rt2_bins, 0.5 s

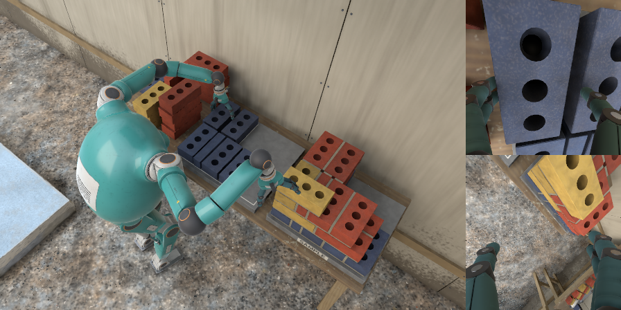R 308 -595 467, 26 -26 -93, 85 -39 35, 126, tips 0 -75 146, 12 74 147, -12 74 147. L 609 107 111, 4 -18 -98, 23 -95 19, 118, tips 0 65 146, 12 -70 145, -12 -70 145. Base. Camera -316 -1028 1704, 40 44 -80, 78 -63 4

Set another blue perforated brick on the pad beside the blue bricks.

0 128 128 128 128 128 128 0 128 128 128 128 128 128 128 128 128 129 127 128 128 128 128 58 128 128 128 128 133 129 128 133 129 128 128 128
